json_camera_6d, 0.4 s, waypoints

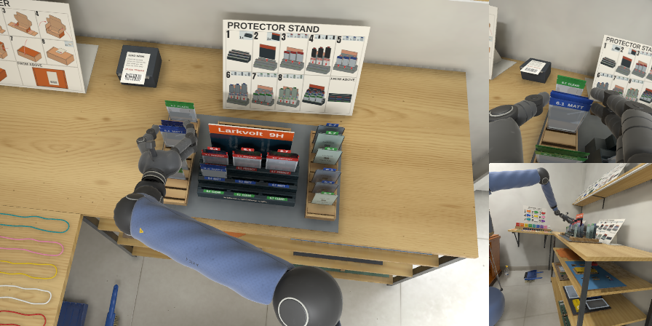R -203 -90 1286, 11 -69 71, 99 0 -16, 73, tips 0 -48 177, 15 45 178, -15 49 178. Base. Camera 2200, 0 -36 -93
{"arm": {"position": [-0.203, -0.090, 1.286], "rotation": [-0.107, -0.722, -0.684, 0.988, 0.001, -0.155], "gripper": 0.073, "thumb": [0.000, -0.048, 0.177], "index": [0.015, 0.045, 0.178], "middle": [-0.015, 0.049, 0.178]}, "base": [0.000, 0.000, 0.000]}

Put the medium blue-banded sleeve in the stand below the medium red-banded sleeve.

{"arm": {"position": [-0.202, -0.089, 1.199], "rotation": [-0.106, -0.722, -0.683, 0.988, 0.001, -0.155], "gripper": 0.058, "thumb": [0.000, -0.045, 0.177], "index": [0.015, 0.044, 0.178], "middle": [-0.015, 0.044, 0.178]}, "base": [0.000, 0.000, 0.000]}
